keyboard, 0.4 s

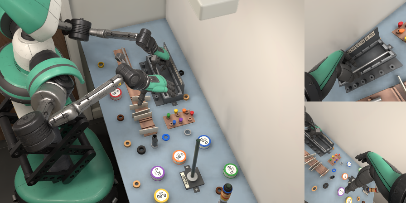R 7 1176 896, 0 100 0, 88 0 48, 96, tips 15 -12 123, 21 106 124, 4 106 125, -13 107 122, -28 104 102. L 28 1453 1264, -18 98 -6, -93 -19 -31, 8, tips 15 -31 124, 15 -63 125, 7 -43 74, -10 -41 65, -21 -39 59. Base. Camera 1540, 0 80 60, 100 0 0

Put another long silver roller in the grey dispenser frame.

-
